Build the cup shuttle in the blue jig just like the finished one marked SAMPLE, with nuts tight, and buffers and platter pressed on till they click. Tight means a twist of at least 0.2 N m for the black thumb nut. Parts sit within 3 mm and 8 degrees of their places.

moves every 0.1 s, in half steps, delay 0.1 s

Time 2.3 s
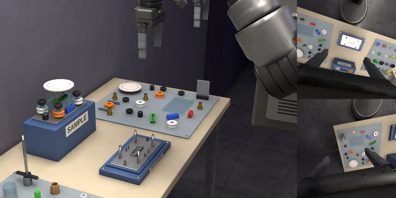C524 R551601659500600500465500407110e611514655 L504597558500600500465500406110e520500497

hold
R500494500 L500494500
R500480500e500482500 L500480500e500482500
R500462500e500464500 L500462500e500464500
R499448498e500450500 L501450497e502450499
R501446497e501450497 L501448497e502450499
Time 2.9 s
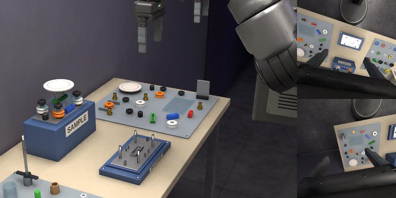C524 R551595659500600500465500407110e612508654 L504590558500600500465500406110e521494497

R501450497e501452497 L501450497e502454499
R500460500e500458500 L500458500e498458501
R500478500e498472505 L500478500e495470504
hold
hold
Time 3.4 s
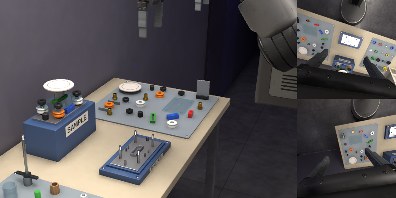C524 R551587659500600500464500407110e612500654 L504582558500600500465500406110e521485497

hold
hold
hold
B500500502
R500500500 B500500514
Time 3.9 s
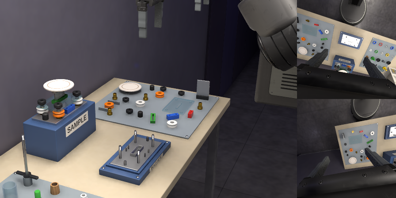C524 R551587659500600500464500407110e611499655 L504582558500600500465500406110e520485497

B500500532
R495500498 L497500497 B500500548
B500500556
L494500492 B500500555
B500500543
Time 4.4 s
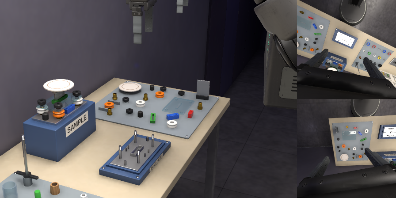C524 R530587649500600500479500402110e593500654 L498582542500600500479500402110e523485487

B500500525
L508498507
R508502507
hold
hold
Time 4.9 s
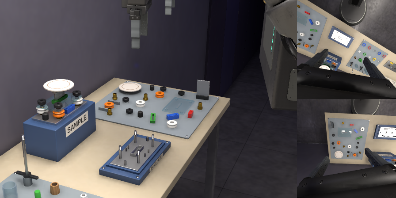C524 R522587644500600500485500401110e581500652 L497582535500600500485500401110e525485479

hold
hold
hold
hold
hold
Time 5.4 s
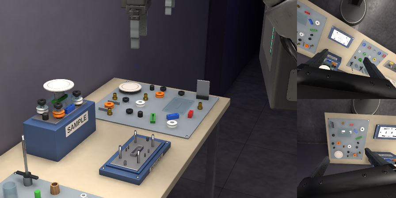C524 R522587644500600500485500401110e581500652 L496582535500600500485500401110e525485479

R501500502 L501500502
hold
L499500492
L499500483500498500500
L498500466500494500500
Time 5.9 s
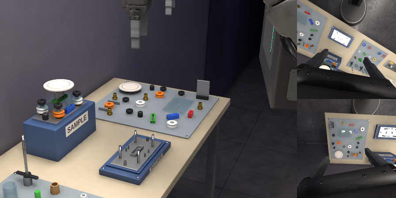C524 R522587644500600500485500401110e582500652 L496582534500600500485500401110e525485479

L498500446500488500500
L496498423500484500500
L494498404500482500500
L491498392500480500500
L492500390500478500500
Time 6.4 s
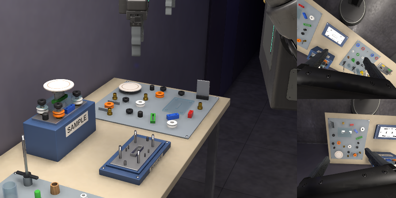C524 R522587644500600500485500401110e582500652 L496582517500600500497500400110e524482466

L493500391500478500500e479508391
L493500391500478500500e474520383
L493500391499480498500e476528384
L493500391497480499500e491524392
L493500391498478501500e496530392
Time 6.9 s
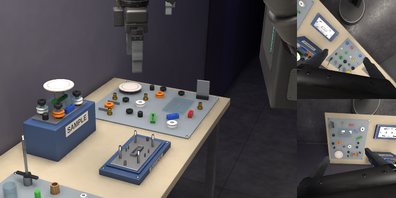C524 R522587644500600500485500401110e582500652 L494582487500600501517500402110e520486433

L493500391498478501500e499536391
L495500391500478500500e507540394
L494500393499480498500e513542398
L491500392497478499500e518542404
L492500390497478499500
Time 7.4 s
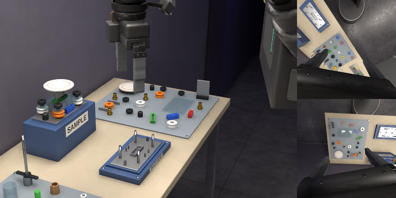C524 R522587644500600500485500401110e582500652 L493582462500600501534501406110e521493411

L494500398498480501500
L494498413498484501500
L496498434498488501500
L496498458500490500500
L496500477
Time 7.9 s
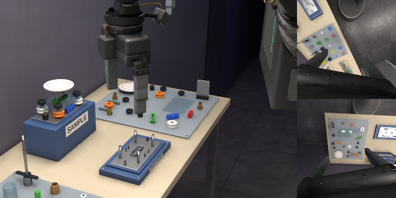C524 R522587644500600500485500401110e582500652 L491582440500600500547500412110e529501393

hold
L499500498
hold
hold
R511510504500500500460 L502500499
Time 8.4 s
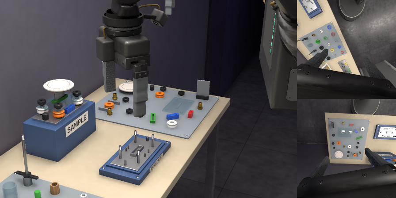C524 R522587644500600500485500401110e582500652 L491582439500600500549500413110e530502391

R523522512500498500460
R542542525500496500460
R560558537500492500460
R572570544500486500460
R573572546500478500464
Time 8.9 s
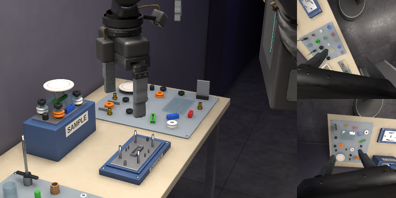C524 R533598651500600500490500400056e591509660 L491582438500600500548500413110e530502391

R572576542500472500500e558550531
R570576539502470499500e555546524
R568578540502468499500e556556523
R566582539502466499500e555566524
R560586537500466500500e545558517
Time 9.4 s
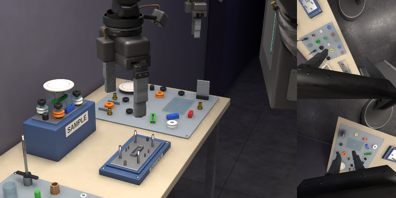C524 R548616660500600500514500401034e603520666 L491583438500600501549500413110e530502391

R554592533500466500500
R536598521502468499500
R512594508502470499500
R496568495502478499500
R486534493502486499500e494556511
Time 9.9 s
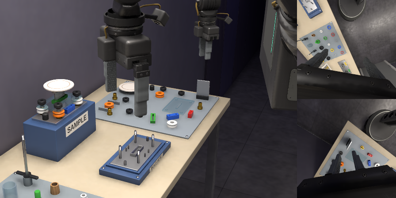C524 R557640665500600500542500409034e608539671 L491582439500600500549500413110e530502391

R482512490501492502500e499550507
R484508490500494500500e496552506
R484508490500494500500e498554505
R485510491500494500500e497558503
R483508492500494500500
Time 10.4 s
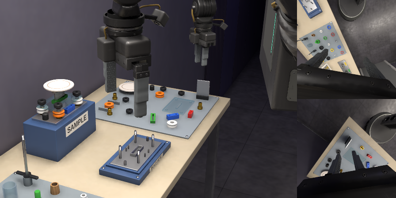C524 R553643663500600500547500412034e608549673 L491582438500600500549500413110e530502391

R485508491500494500500
R486512489500494500500e491552500
R484510490500494500500e485530500
R479508487500492500500e477516502
R474506485502492499500e468514501
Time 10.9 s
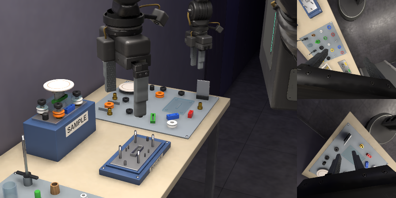C524 R549645661500600499552500415034e606562673 L491582439500600500548500413110e530502391

R468504482500490500500e463510501
R468504482500490500500e465508500
R469504481500490500500e467506500
R472504482500490500500e464508499
R461504476500486500500e455502498
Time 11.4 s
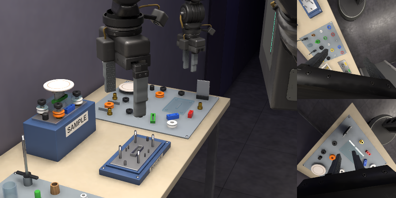C524 R541647656500600500560500420034e596565673 L491582439500600500548500413110e530502391

R436504461500478500500e427506493
R411502448501470502500e399506486
R401500441500466500500e390502479
R399498440500468500500e387486474
R403496440500474500500e387472468
